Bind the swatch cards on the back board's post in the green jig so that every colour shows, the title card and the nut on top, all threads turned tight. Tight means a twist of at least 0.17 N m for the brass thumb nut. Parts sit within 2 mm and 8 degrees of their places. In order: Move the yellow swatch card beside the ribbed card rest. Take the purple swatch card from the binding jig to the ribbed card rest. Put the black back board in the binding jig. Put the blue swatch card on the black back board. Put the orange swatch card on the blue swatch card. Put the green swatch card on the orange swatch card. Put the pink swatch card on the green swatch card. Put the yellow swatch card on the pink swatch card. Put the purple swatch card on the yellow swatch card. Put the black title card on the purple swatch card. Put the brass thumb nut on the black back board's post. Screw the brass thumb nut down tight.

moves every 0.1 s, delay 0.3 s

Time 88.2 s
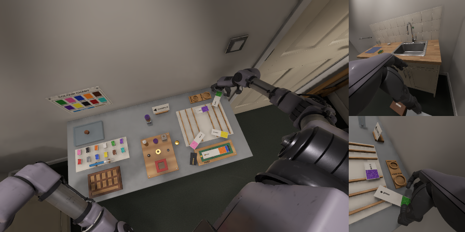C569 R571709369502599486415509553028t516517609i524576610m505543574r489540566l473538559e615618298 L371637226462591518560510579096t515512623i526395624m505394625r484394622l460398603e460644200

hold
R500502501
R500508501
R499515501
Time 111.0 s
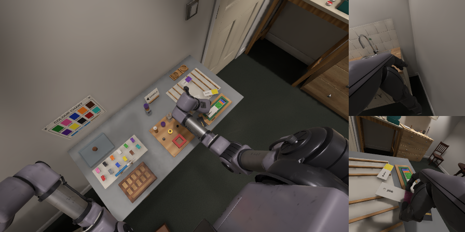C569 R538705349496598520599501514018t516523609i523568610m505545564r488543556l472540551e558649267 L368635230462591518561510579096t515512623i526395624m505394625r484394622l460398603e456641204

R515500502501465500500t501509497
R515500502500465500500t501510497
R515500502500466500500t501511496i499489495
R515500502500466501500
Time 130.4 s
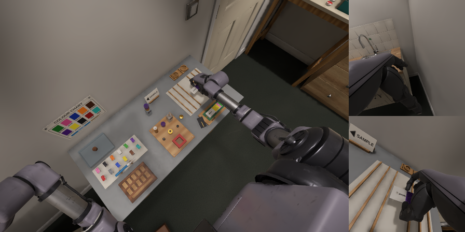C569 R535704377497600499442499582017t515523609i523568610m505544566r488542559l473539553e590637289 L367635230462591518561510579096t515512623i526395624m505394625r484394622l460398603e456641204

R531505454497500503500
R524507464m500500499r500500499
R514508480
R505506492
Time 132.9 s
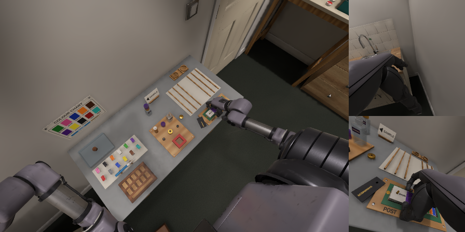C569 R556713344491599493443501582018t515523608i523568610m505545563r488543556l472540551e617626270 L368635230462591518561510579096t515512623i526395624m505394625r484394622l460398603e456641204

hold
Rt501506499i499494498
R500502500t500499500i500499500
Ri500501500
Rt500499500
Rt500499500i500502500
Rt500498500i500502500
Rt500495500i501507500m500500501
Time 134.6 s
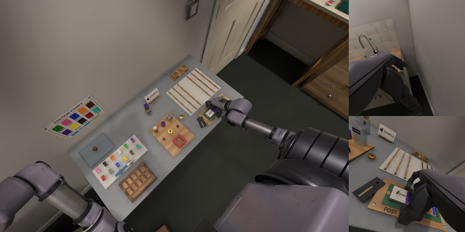C569 R556712344491599492443501582027t516518608i523575610m505544572r489540565l473538559e617626270 L367635230462591518561510579096t515512623i526395624m505394625r484394622l460398603e456641204

R491493490502532504500
R490497489502535504500
R490500489503534504500
R489501489503535504500
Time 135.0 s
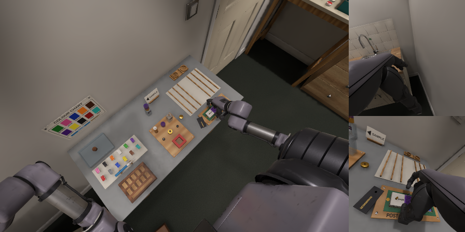C569 R556709341488599495462500593025t516519608i523574610m505543574r489540566l473538559e620629264 L369639229462591518561510579096t515512623i526395624m505394625r484394622l460398603e458645203

R490501489503535503500
R490500490503534502500
R489500489504534502500
R489500489504534502500
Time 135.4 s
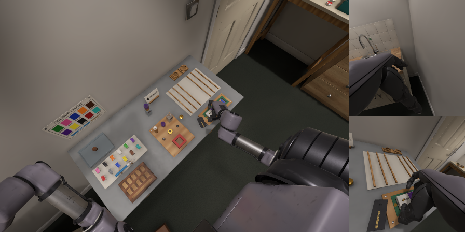C569 R550705338482598506511495599025t516519608i523574610m505543574r489540566l473538559e607635251 L368635230462591518561510579096t515512623i526395624m505394625r484394622l460398603e456641204

R489501489504535501500
R489501490504534500500
R488502490504534500500
R488503490504534499500
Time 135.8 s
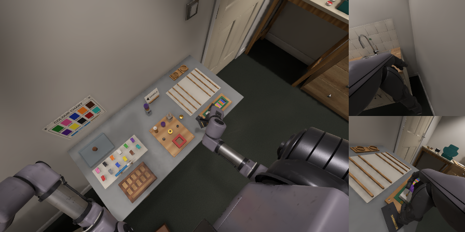C569 R546705334485597519556492582025t516519608i523574610m505543574r489540566l473538559e588643241 L367635230462591518561510579096t515512623i526395624m505394625r484394622l460398603e456641204

R489505492504529499500
R492506494502522499500
R497505496501513499500
R498503498500507499500
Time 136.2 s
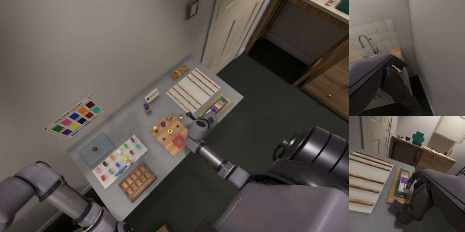C569 R542705330497595530588488545025t516519608i523574610m505543574r489540566l473538559e568647240 L368635230462591518561510579096t515512623i526395624m505394625r484394622l460398603e456641204

R500502499500503500500
R500501500
hold
hold
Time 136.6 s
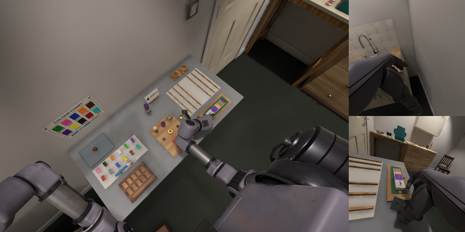C569 R540707328506595532596486524025t516519608i523574610m505543574r489540566l473538559e560648243 L367635230462591518561510579096t515512623i526395624m505394625r484394622l460398603e456641204

R499507500
R498514501
R498520501500501500500
R499522502
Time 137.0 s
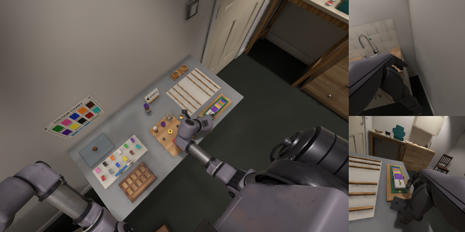C569 R540707328506595532596486523025t516519608i523574610m505543574r489540566l473538559e560648243 L368635230462591518561510579096t515512623i526395624m505394625r484394622l460398603e456641204

R500518501
R501511501
hold
R500501500
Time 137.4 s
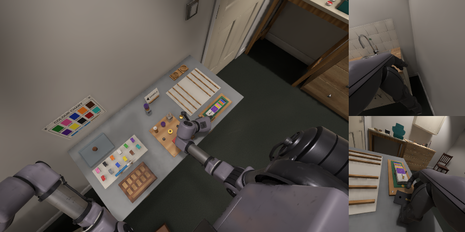C569 R539715329506595532596486523025t516519608i523574610m505543574r489540566l473538559e558649246 L367635230462591518561510579096t515512623i526395624m505394625r484394622l460398603e456641204

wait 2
Rt500504500i500497500
Rt500505500i500495500
Rt500505500i500495500
Ri500495500
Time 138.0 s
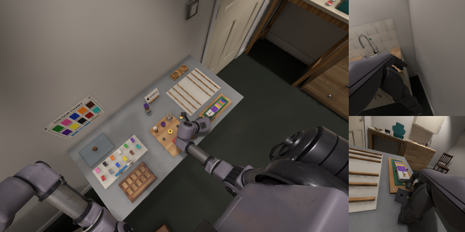C569 R540717329506595532596486523025t516519608i523574610m505543574r489540566l473538559e558649247 L368635230462591518561510579096t515512623i526395624m505394625r484394622l460398603e456641204

Ri500495500
Rt500498500i500499500
R500501500t500501499i500496498m500500499r500500499l500500499
Rt501506498i500494497m500500497r500500497l500500497
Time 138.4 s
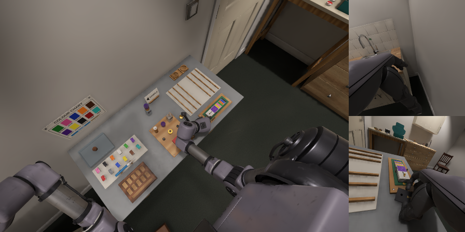C569 R540717329506595532596486523017t516523609i523568610m505543574r489540566l473538559e558649247 L368635230462591518561510579096t515512623i526395624m505394625r484394622l460398603e456641204

Rt501511497i499490496
Rm500500497r500500497l500500498
Ri499489496m500500497r500500497l500500498
Rm500500497l500500498
Rm500500497r500500497l500500498
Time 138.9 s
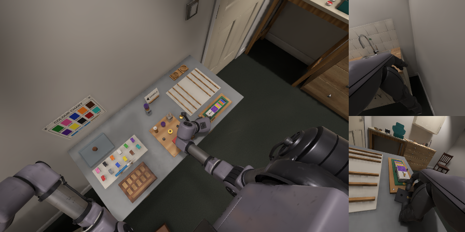C569 R539717329506595532596486523018t515523608i523567609m505543571r489540563l473538557e558649247 L367635230462591518561510579096t515512623i526395624m505394625r484394622l460398603e456641204

hold
Rm500500497r500501497l500501498
R500498500
R500493500m500500497l500501498
R501483501500496500500m500501498r500501499
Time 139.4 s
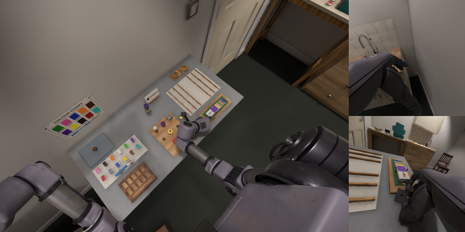C569 R539717329506595532596486523018t515523609i523567610m505543567r489540559l473538554e558649247 L368635230462591518561510579096t515512623i526395624m505394625r484394622l460398603e456641204

R503473503500489500500
R507472505499480501500m500501499r500501499l500501499
R510478507498471501500
R512487509497465501500
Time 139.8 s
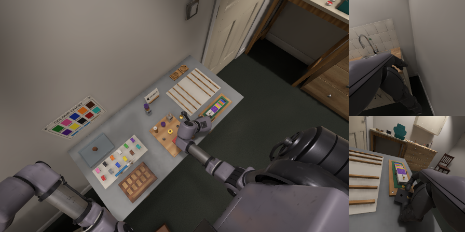C569 R540713329505595532596486526018t515523609i523567610m505544563r488541557l473539552e559648246 L367635230462591518561510579096t515512623i526395624m505394625r484394622l460398603e456641204

R512494510497462501500
R511498510497463501500
R510499510497464501500
R510500510497463501500
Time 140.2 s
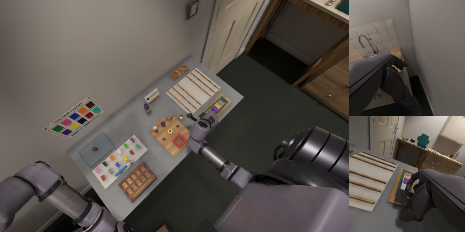C569 R543705332491596527577489563018t515523609i523567610m505545563r488542556l472540551e573646239 L367635230462591518561510579096t515512623i526395624m505394625r484394622l460398603e456641204

R511500510497463500500
R511500510497464500500
R510500510497464499500
R510499511497463499500
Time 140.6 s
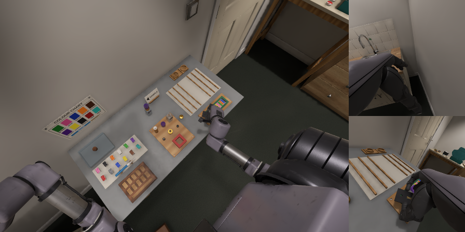C569 R547705336479597515534493594018t515523609i523567610m505545563r488542556l472540551e595640242 L368635230462591518561510579096t515512623i526395624m505394625r484394622l460398603e456641204

R509500510498464498500
R509501510498465498500
R509504509498467498500
R506505508498474498500
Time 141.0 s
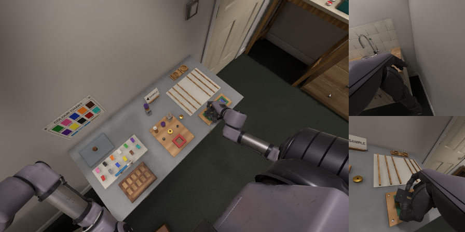C569 R550705339477597499483497599018t515523609i523567610m505545563r488542556l472540551e614630256 L367635230462591518561510579096t515512623i526395624m505394625r484394622l460398603e456641204

R503507505499484499500
R501507501499493499500
hold
R500502500500499500500
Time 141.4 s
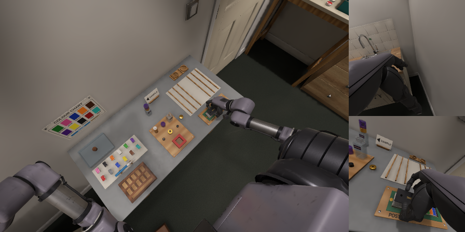C569 R554706342482598489447500585018t515523609i523567610m505545563r488542556l472540551e621621271 L368635230462591518561510579096t515512623i526395624m505394625r484394622l460398603e456641204

R500501500
hold
hold
hold
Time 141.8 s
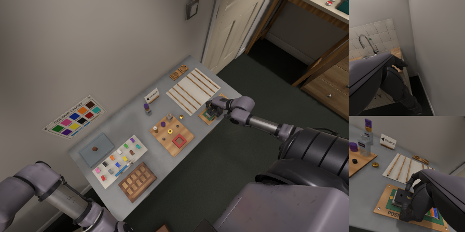C569 R554708342483598487442501581018t515523609i523567610m505545563r488542556l472540551e621621273 L368635230462591518561510579096t515512623i526395624m505394625r484394622l460398603e456641204

R499501500499501499500
R499502500
R498503500499501500500
R500505500
R500506500
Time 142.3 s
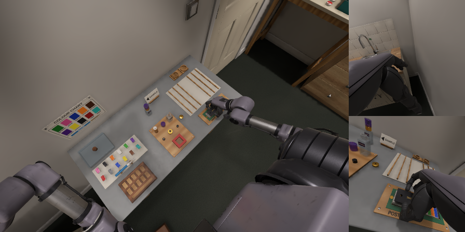C569 R554708342484598487442502582018t515523609i523567610m505545563r488542556l472540551e621622273 L368635230462591518561510579096t515512623i526395624m505394625r484394622l460398603e456641204

R500506500
R500504500
R500503500
R500502500
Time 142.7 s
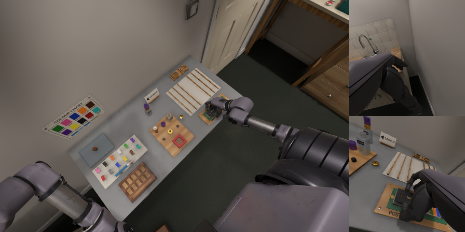C569 R553710342484598486443502582018t515523609i523567610m505545563r488542556l472540551e619623272 L368635230462591518561510579096t515512623i526395624m505394625r484394622l460398603e456641204

R500503500
hold
hold
hold
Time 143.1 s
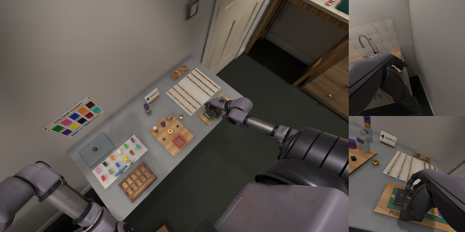C569 R553712342484598486443502582018t515523609i523567610m505545563r488542556l472540551e618624272 L368635230462591518561510579096t515512623i526395624m505394625r484394622l460398603e456641204

hold
Rt502508497i499492496r500501500
R500501500t501503499i500497499
Rt500499500i500501500r500499500
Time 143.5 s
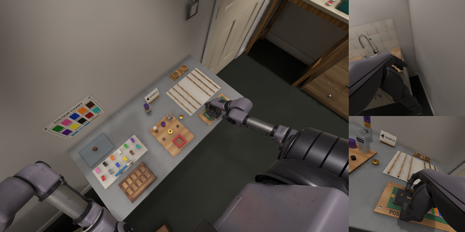C569 R554712342484598486443502582018t515523609i523567610m505545563r488542556l472540551e618625272 L368635230462591518561510579096t515512623i526395624m505394625r484394622l460398603e456641204

Rr500499500
Rt500498500i500501500
Ri500502500
Rt500497500i500504500
Rt500494500i501507500m500499503r500499503l500499502
Rt500496500m500499506r500499505l501498505
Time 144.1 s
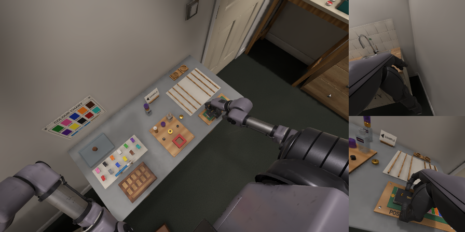C569 R554712342484598486443502582020t515522609i523568610m505545563r488542556l472540551e618625272 L368635230462591518561510579096t515512623i526395624m505394625r484394622l460398603e456641204

Rt500499500m500500506r500500506l501498505
R500498500t500503499i500498499m500500508r500499507l500499506
R500494500t501506499i500494498m500500505r500499504l500500503
R497489500t500504500i500497500m500500504r500499503l500500503
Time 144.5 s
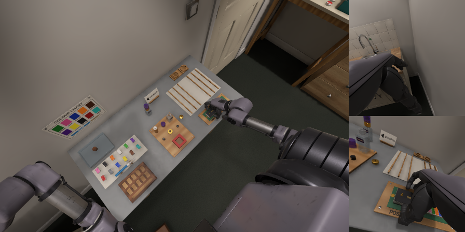C569 R554712342484598486443502582028t515516609i523575610m505544566r488541559l473539553e618625272 L368635230462591518561510579096t515512623i526395624m505394625r484394622l460398603e456641204

R490484499501499499500t500503500i500499500r500500501l500500501
R476484497502497497500t500506499i500496499m500500498r500501498l500500499
R460488495504496496500t500499500i500500501m500500501r500500501l500500501
R446494494505494495500t500498501i500501501m500500501r500500501l500500501
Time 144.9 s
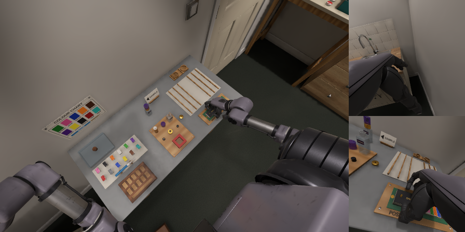C569 R553710342484598486443502582021t516521608i523571609m505544573r489540565l473538559e619623272 L368635230462591518561510579096t515512623i526395624m505394625r484394622l460398603e456641204

R440498493505494494500t500497501l500500501
R439500493506493494500t500499500
R442503493506494494500
R448505494505494495500
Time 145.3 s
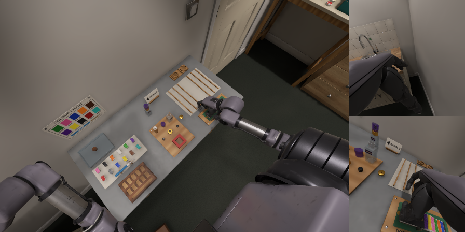C569 R539705340490599490438501579020t515522608i523571610m505544574r489540566l473538560e610632268 L368635230462591518561510579096t515512623i526395624m505394625r484394622l460398603e456641204

R462507495504496497500
R480507498503498498500
R492506498501499499500
R496502500
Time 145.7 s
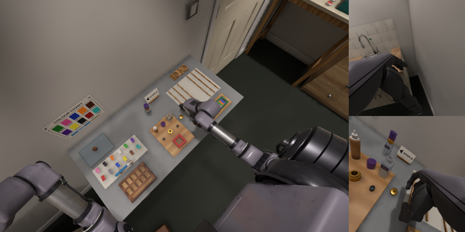C569 R515706338498600498432501573021t515521608i523571610m505544574r489540566l473538560e582646258 L367634230462591518561510579096t515512623i526395624m505394625r484394622l460398603e456641204

R499501500
hold
hold
hold
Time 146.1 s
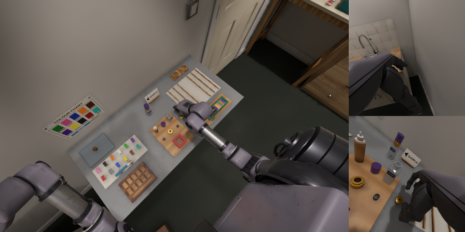C569 R510708337500600500430500572021t515521608i523571610m505544574r489540566l473538560e575648256 L368635230462591518561510579096t515512623i526395624m505394625r484394622l460398603e456641204

R500507500
R500514500
R499521500501500500500
R499522501
R500519500
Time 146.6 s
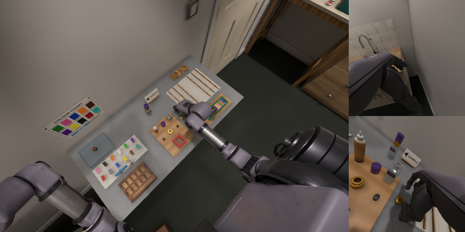C569 R510709337500600500430500572021t515521608i523571610m505544574r489540566l473538560e574648257 L368635230462591518561510579096t515512623i526395624m505394625r484394622l460398603e456641204

R500511501
hold
R500501500
hold
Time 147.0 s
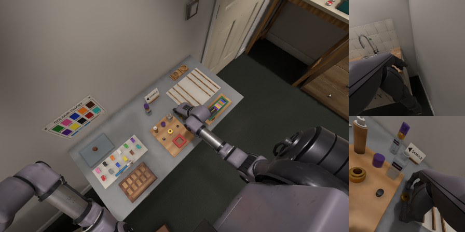C569 R509717338500600500430500572021t515521608i523571610m505544574r489540566l473538560e572648257 L367635230462591518561510579096t515512623i526395624m505394625r484394622l460398603e456641204

hold
Rt500502500i500498500
Rt500505500i500495500
Ri500495500
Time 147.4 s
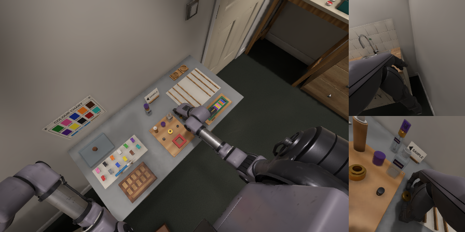C569 R510719338500600501430500572021t515521608i523571610m505544574r489540566l473538560e572648257 L368635230462591518561510579096t515512623i526395624m505394625r484394622l460398603e456641204

Ri500495500
Ri500495500
Rt500501500i500495500
Rt500502500i500495500
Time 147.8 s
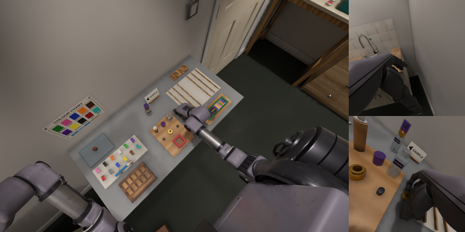C569 R510719338500600501430500572014t516526608i523566610m505544574r489540566l473538560e572648257 L368635230462591518561510579096t515512623i526395624m505394625r484394622l460398603e456641204

Rt500500499i500498499
Rt501504498i500496497m500500498r500500498l500500498
Rt501509497i499493495m500500497r500500497
Rt501510497i499492496m500500497r500500497l500500497
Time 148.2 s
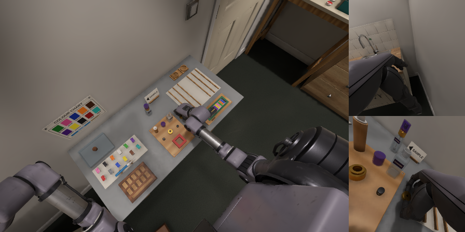C569 R510719338500600501430500572011t515526609i522562610m505544574r489540566l473538560e572648257 L368635230462591518561510579096t515512623i526395624m505394625r484394622l460398603e456641204

Rt501510497i499491496m500500497r500500497
Rt502510497m500500497r500500497l500500498
Ri499490496m500500497r500500497l500500498
Rm500500497r500500497l500500498
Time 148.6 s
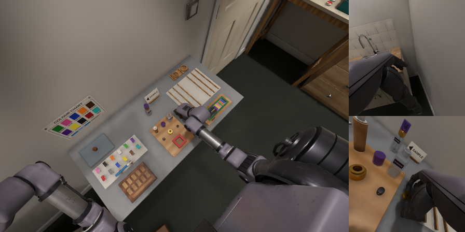C569 R510719337500600501430500572010t515528608i522561609m505544571r489540563l473538557e572648257 L368635230462591518561510579096t515512623i526395624m505394625r484394622l460398603e456641204

R500499500
R500494500m500500497r500501497l500501498
R501488500500499500500
R508477501500495500500m500500497l500501498
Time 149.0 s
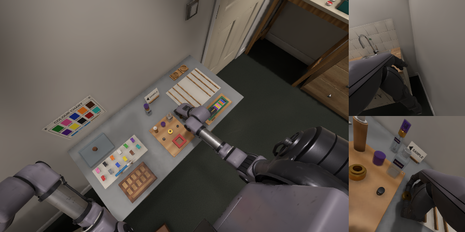C569 R510719338500600501430500572009t515528608i522561610m505544567r489540559l473538555e572648257 L368635230462591518561510579096t515512623i526395624m505394625r484394622l460398603e456641204

R518469502500490500500m500501498r500501499l500501498
R535472503500481500500
R549480504499472500500
R560489504499466500500
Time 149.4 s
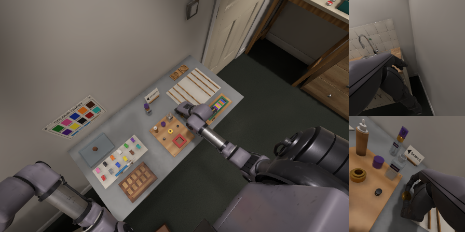C569 R511712338500600501427499569009t515528608i522561610m505544564r488541557l473539552e575648257 L367634230462591518561510579096t515512623i526395624m505394625r484394622l460398603e456641204

R561496504499465500500
R560501504499466500500
R553503505499470500500
R537504504500479500500
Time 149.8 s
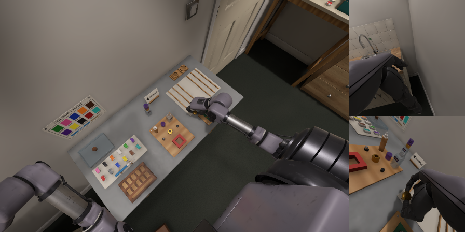C569 R532705339500600501406500535010t515528608i522561610m505545563r488542556l472539551e602637270 L367635230462591518561510579096t515512623i526395624m505394625r484394622l460398603e456641204

R520506502500489501500
R507506500
R503503501499499500500
hold
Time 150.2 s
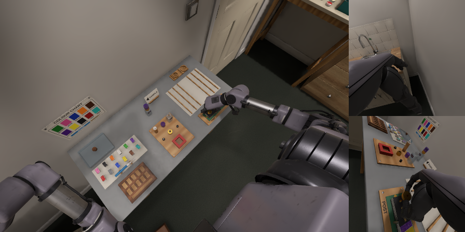C569 R551710339500600501400500500010t515528608i522561610m505545563r488542556l472539551e620622287 L369639229462591518561510579096t515512623i526395624m505394625r484394622l460398603e457645203

hold
hold
R500502500
R500503500
R500504500
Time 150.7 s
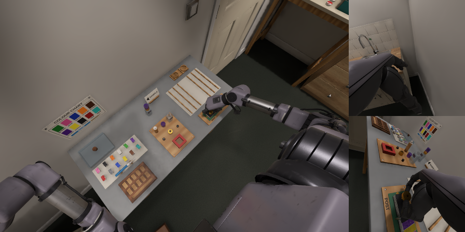C569 R551707340500600500400500498010t515528608i522561610m505545563r488542556l472539551e618618289 L367635230462591518561510579096t515512623i526395624m505394625r484394622l460398603e456641204

R500504501
R500504501
R500504500
R500504500
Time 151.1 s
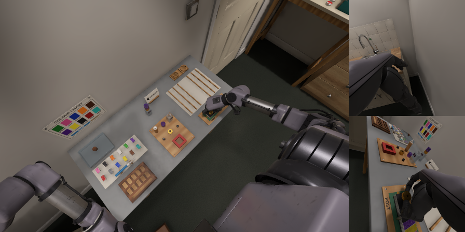C569 R551708340500600500400500498010t515528608i522561610m505545563r488542556l472539551e617619288 L368635230462591518561510579096t515512623i526395624m505394625r484394622l460398603e456641204

R500504500
hold
hold
hold
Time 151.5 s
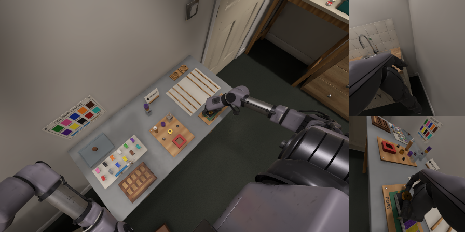C569 R551710341500600500400500498010t515528608i522560609m505545563r488542556l472539551e616620288 L368635230462591518561510579096t515512623i526395624m505394625r484394622l460398603e456641204

R501502499
R502501499
R501501500
hold
